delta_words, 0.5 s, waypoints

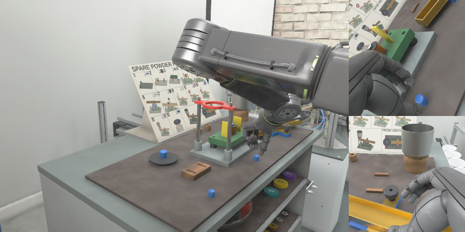R 426 325 1089, -53 77 -36, -56 0 83, 42, tips 13 12 104, 20 66 105, 5 66 105, -9 34 55, -18 33 50. L 250 348 815, -2 100 5, 34 6 -94, 25, tips 12 -21 105, 20 -58 105, 5 -58 106, -8 -34 56, -17 -33 50. Base. Camera 397, 0 29 96, 100 0 0

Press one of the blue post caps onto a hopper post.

R left 17 down 27 near 12 tipaway 0 close 1t500500500i500501500r500500500l500500500 L left 1 down 22 open 1t500500500i500501500m499499500r500500499l500500500 B500500500
